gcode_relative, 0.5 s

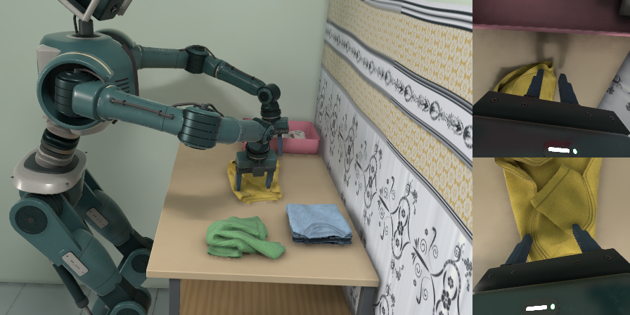R 505 -27 21, 1 35 -94, 99 12 6, 80. L 601 228 30, 17 -4 -98, 96 -22 17, 30. Base. Camera 336 -1390 646, 8 93 -37, 100 -6 6

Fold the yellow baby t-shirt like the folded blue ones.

T1 G91 G1 X0.0 Y0.0 Z0.0 A0.0 B0.0 C0.0 S80.3
T2 G91 G1 X-6.2 Y-3.8 Z43.7
